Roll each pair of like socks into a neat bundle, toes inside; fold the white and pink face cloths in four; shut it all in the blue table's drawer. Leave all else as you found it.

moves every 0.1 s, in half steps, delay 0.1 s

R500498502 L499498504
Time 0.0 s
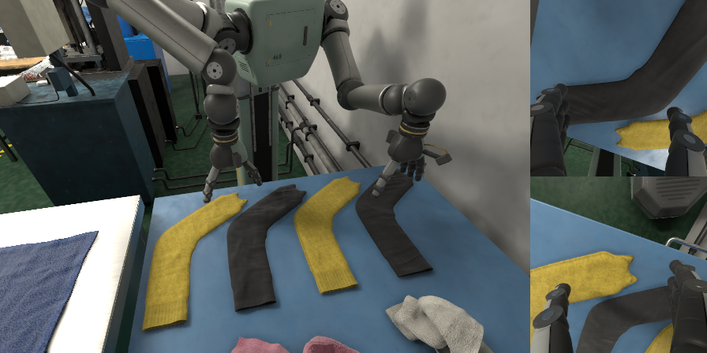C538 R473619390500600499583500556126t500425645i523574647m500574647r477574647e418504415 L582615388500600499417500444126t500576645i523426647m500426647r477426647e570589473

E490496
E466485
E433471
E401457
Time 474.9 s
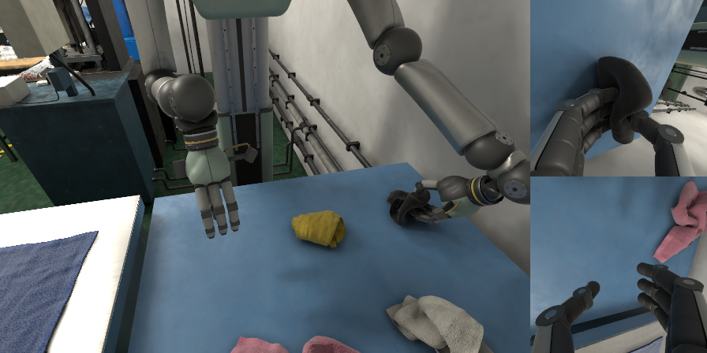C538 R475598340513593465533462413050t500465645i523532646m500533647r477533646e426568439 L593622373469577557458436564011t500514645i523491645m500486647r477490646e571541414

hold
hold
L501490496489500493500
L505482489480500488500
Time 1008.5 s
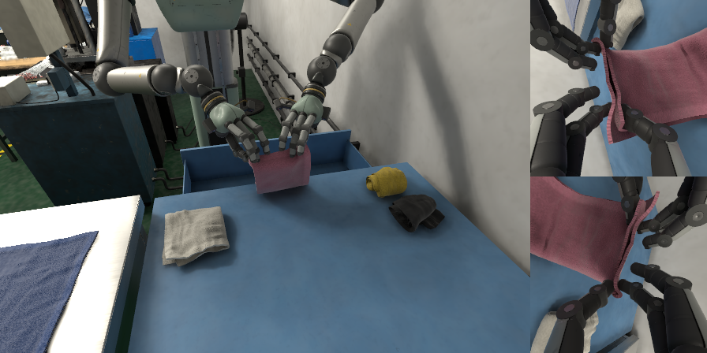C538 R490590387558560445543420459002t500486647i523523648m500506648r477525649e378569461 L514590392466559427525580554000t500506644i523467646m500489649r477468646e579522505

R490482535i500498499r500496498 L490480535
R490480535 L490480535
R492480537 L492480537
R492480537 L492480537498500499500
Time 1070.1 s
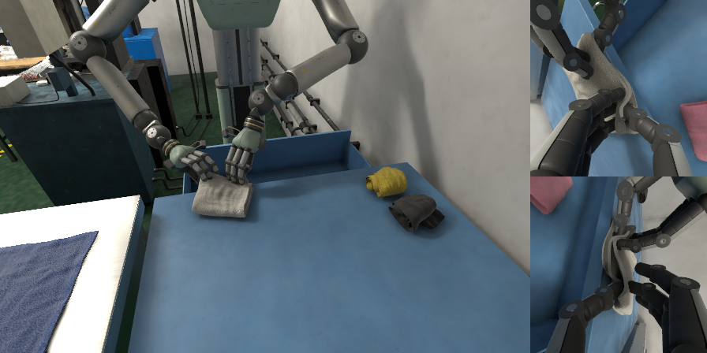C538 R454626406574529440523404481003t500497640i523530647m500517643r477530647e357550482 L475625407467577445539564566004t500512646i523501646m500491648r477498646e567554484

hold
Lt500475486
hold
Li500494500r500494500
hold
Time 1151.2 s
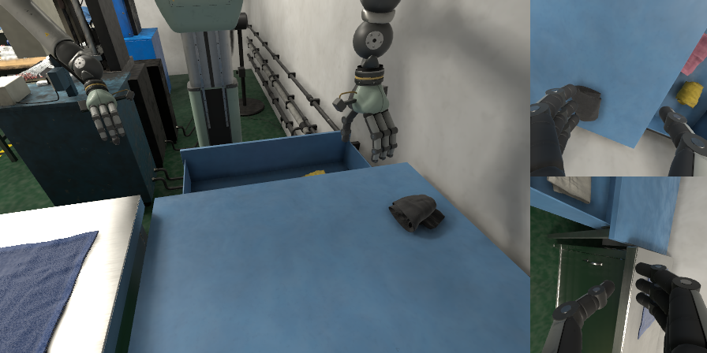C538 R386598424539564434533424445027t500486645i523531647m500531647r477531647e300504494 L557588392507599485457517589110t500565645i523437647m500437646r477438647e562505475

hold
hold
L501498502
L504498507 B500500498
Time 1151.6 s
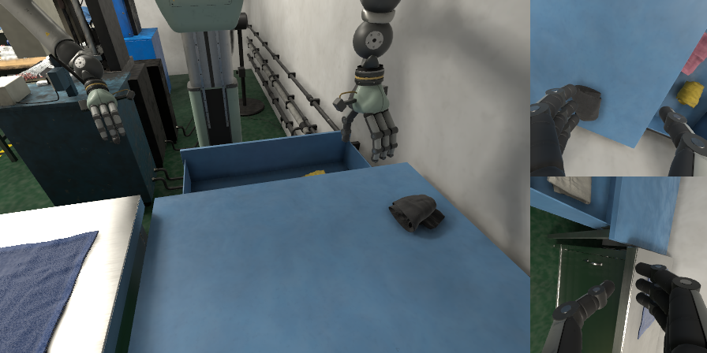C538 R386598424539564434533424445027t500486645i523531647m500531647r477531647e300504494 L557588393507599485457517589110t500565645i523437647m500437646r477438647e562505475

L509498513498498499500 B501500496
L512498516500496500500 B501501493
L518498519500496500500 B502501491
L521498524500496500500 B502501489
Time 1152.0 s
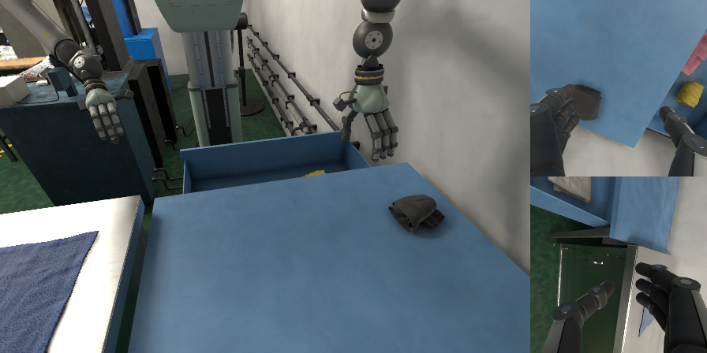C538 R384598424538564434532424444027t500486645i523531647m500531647r477531647e300504496 L557588393508598484457517589110t500565645i523437647m500437646r477438647e564505475

L526500529500494500500 B503501487
L525500531500494500500 B503502485
L530498538500494500500 B503502484
L534498540500492500500 B503502482
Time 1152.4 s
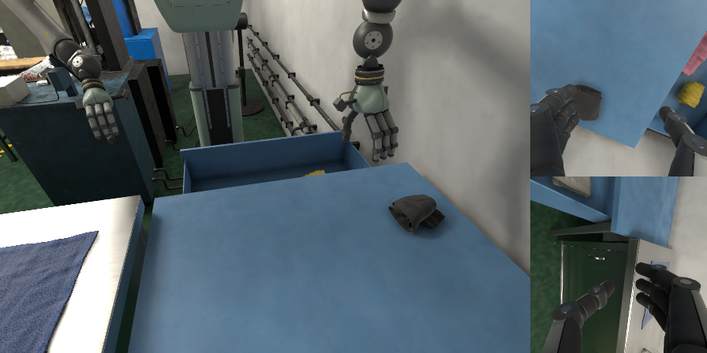C538 R380598426535564432529424443027t500486645i523531647m500531647r477531647e299504501 L557588393508598484457518588110t500565645i523437647m500437646r477438647e567506474

L536498542500492500500 B503501481
L536498544500492500500 B503502479
L539498545500492500500 B504502478
L541498547500490500500 B504502477
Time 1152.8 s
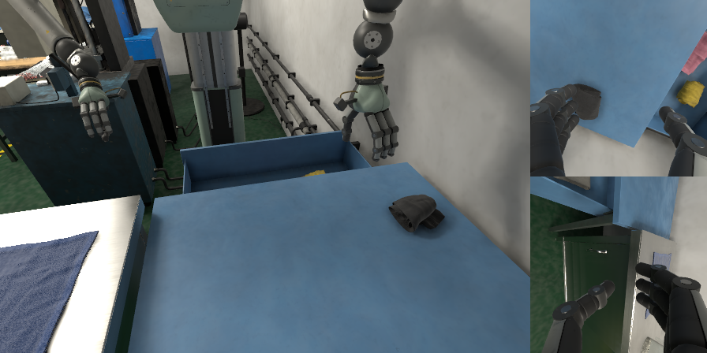C538 R374598429531564430526424441027t500486645i523531647m500531647r477531647e298504509 L557588393508598484457518589110t500565645i523437647m500437646r477438647e571506474

L544500549500490500500e530490543 B504502477
L542500550500490500500e529494542 B504502477
L543496551500490500500e529496545 B505502476
L542498550500490500500 B505502476
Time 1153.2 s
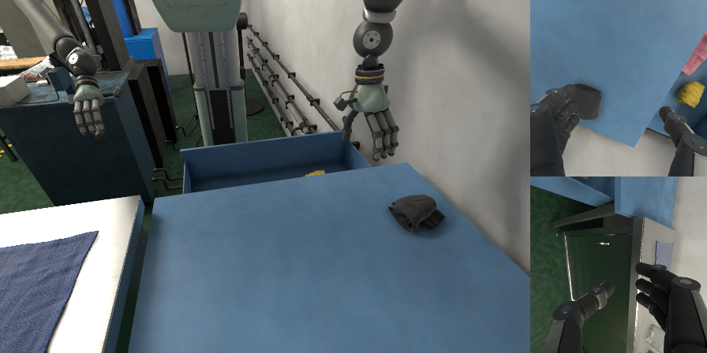C538 R367598432525564428522424439027t500486645i523531647m500531647r477531647e297504517 L558588393508598484456518588110t500565645i523437647m500437646r477438647e574505473

L541498547500490500500 B504503477
L542500548502492500500 B504503477
L540498549500492500500 B504502477
L539498547500492500500 B504502478
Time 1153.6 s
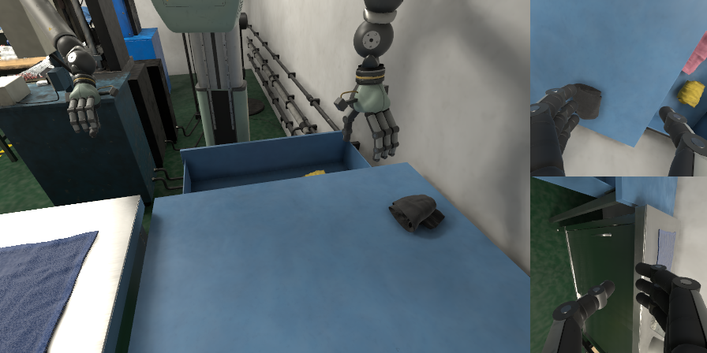C538 R361598436520564426517424438027t500486645i523531647m500531647r477531647e297504526 L558588393508598484457518588110t500565645i523437647m500437646r477438647e577504471

L536498544500492500500 B504502480
L533498539500492500500 B503502481
L531500537500492500500 B503501482
L528498533500494500500 B503501484
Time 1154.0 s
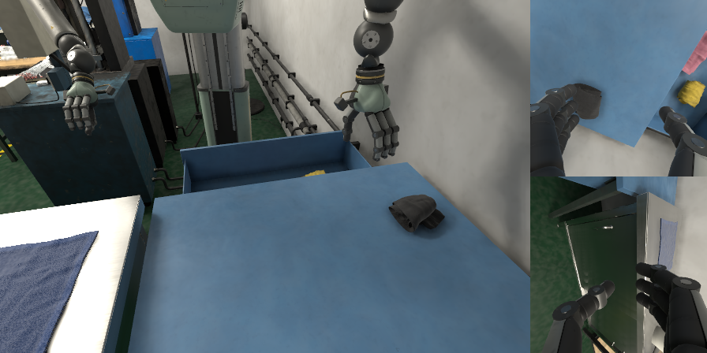C538 R356598439516564425514424437027t500486645i523531647m500531647r477531647e297505533 L558588393508598484457518588110t500565645i523437647m500437646r477438647e579504471

L526498531500494500500 B503502485
L522498527500494500500 B502502487
L518498523 B502501490
L516498519500496502500 B502500492
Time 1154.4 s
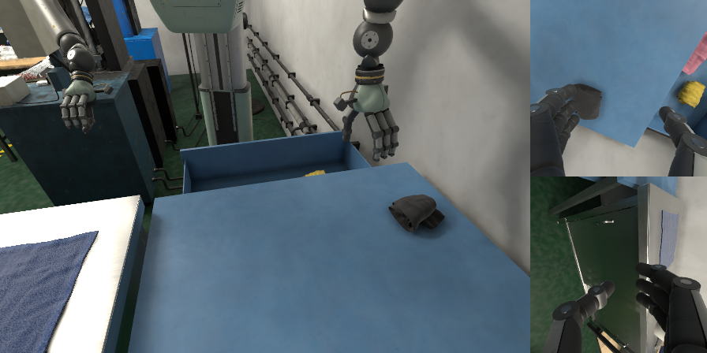C538 R352598442513564425511424437027t500486645i523531647m500531647r477531647e298505538 L558588393508598484457518588110t500565645i523437647m500437646r477438647e579503470

L512498515 B501501493
L505498510 B500501496
L503498506
hold
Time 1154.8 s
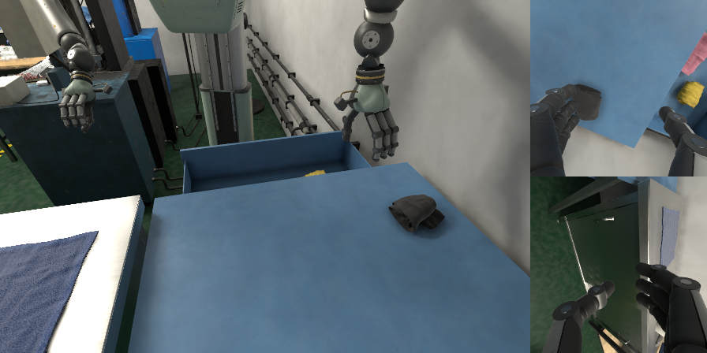C538 R351598443512564424510424436027t500486645i523531647m500531647r477531647e298505539 L558588393507598484457517588110t500565645i523437647m500437646r477438647e580503470

hold
hold
hold
R500506502e500508500 L500504502e500508498
R500520502e500522500 L500518502e500522498
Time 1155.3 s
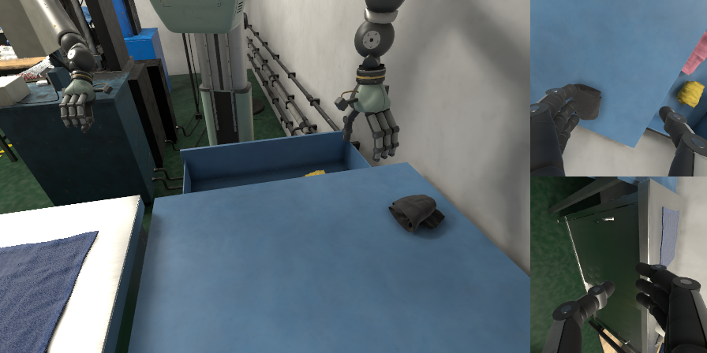C538 R351599442512564424510424436027t500486645i523531647m500531647r477531647e298505539 L558589393507598484457517588110t500565645i523437647m500437646r477438647e580503470

R500534502e500536500 L500534504e500536498
R500546502e500546498 L500548502e500544498
R498554502e499552494 L500554502e498546496
R498548502e500548496 L498548502e498544496
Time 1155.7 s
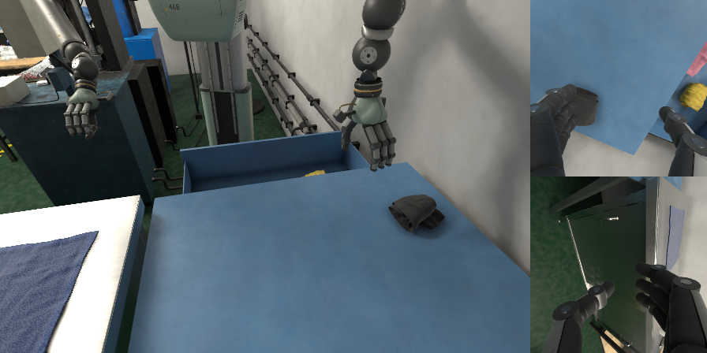C538 R351609443512565425510424436027t500486645i523531647m500531647r477531647e298515539 L558599393507599484456517588110t500565645i523437647m500437646r477438647e580512470

R500538502e500540500 L498536502e500540498
R500538504e500542500 L498536502e500542498
R500536502e500540500 L500538504e500542498
R500528502e500534504 L500530502e500540500
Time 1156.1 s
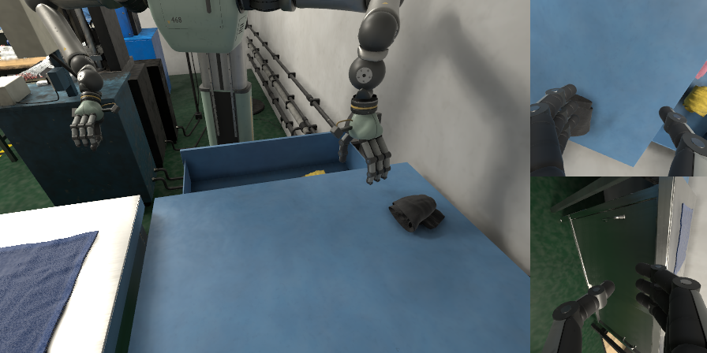C538 R351618443512564424510424436027t500486645i523531647m500531647r477531647e298524539 L558608393507598484457517588110t500565645i523437647m500437646r477438647e580521470

R500514502 L500512502e500524500
hold
hold
R500500502
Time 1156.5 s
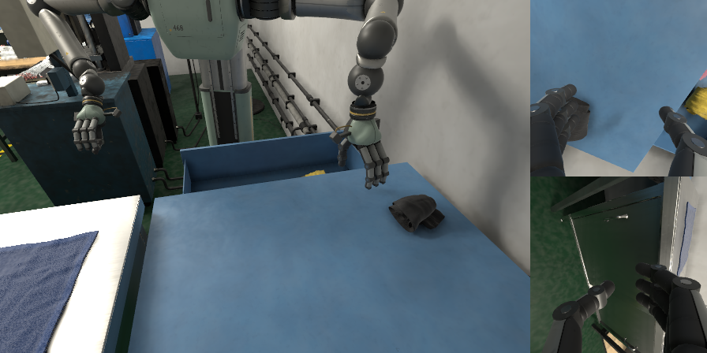C538 R351619443512564424510424436027t500486645i523531647m500531647r477531647e298526539 L558609393507598484457517588110t500565645i523437647m500437646r477438647e580524471

hold
L502500500r500499500
L521498492502500500500t500502500i500498500m500498500r500497500
L544496481504502502500
L553496474i500498500m500498500
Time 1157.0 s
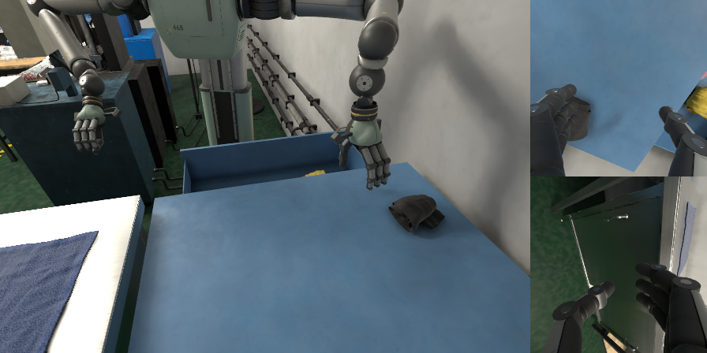C538 R351619443512564424510424436027t500486645i523531647m500531647r477531647e298526539 L561609392507599485457516589111t500565645i523436647m500437646r477436647e579524469

L555498472504502502500
L555498474504502502500
L555496474504500502500
L555498474504500502500
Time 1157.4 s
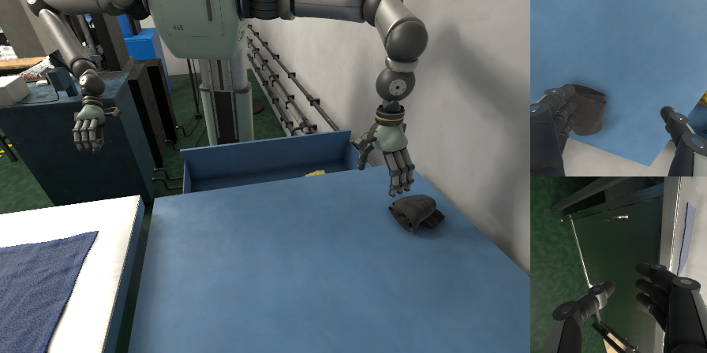C538 R352619442512564425510424436027t500486645i523531647m500531647r477531647e298526539 L573609386505599489458512590114t500567645i523435647m500435646r477435647e577525464

L553500474504502502500
L551508474504502502500
L551516474504502502500e462502444
L547520475506502501500e446500432
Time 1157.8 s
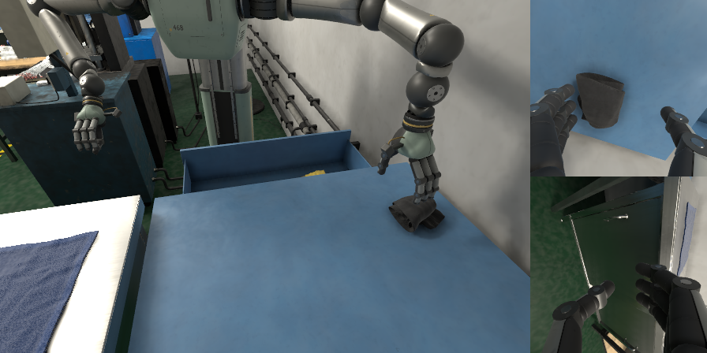C538 R352619443512564424510424436027t500486645i523531647m500531647r477531647e298526539 L585611379503600492458508591114t500567645i523435647m500435646r477435647e570526454

L544518475e437500424
Re500502500 L534508482502500500500e443504438
L517500494
L506496501500500498500
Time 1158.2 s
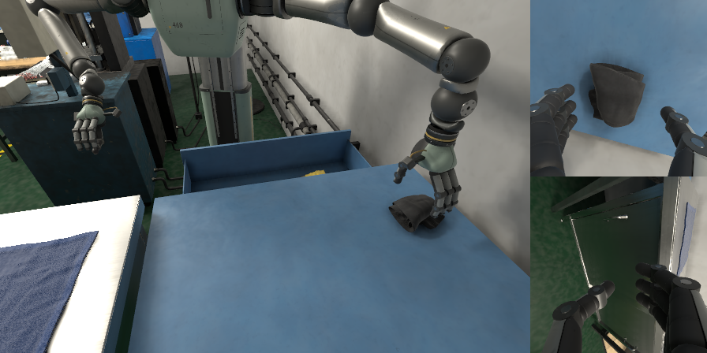C538 R352620442512565425510424436027t500486645i523531647m500531647r477531647e298526539 L593614374501600495459505591114t500567645i523435647m500435646r477435647e559526442

hold
hold
L500512500
L500526498502500500500
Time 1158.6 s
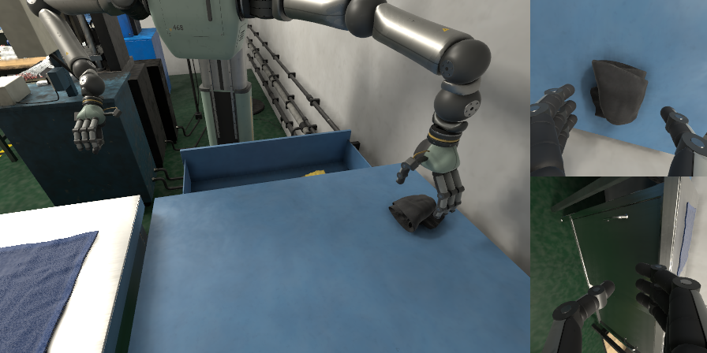C538 R352619443512564424510424436027t500486645i523531647m500531647r477531647e298526539 L593614375502600495459505591114t500567645i523435647m500435646r477435647e559526441

L500532500e464524470
L500530500502500502500e463522476
L502530502
L500528500
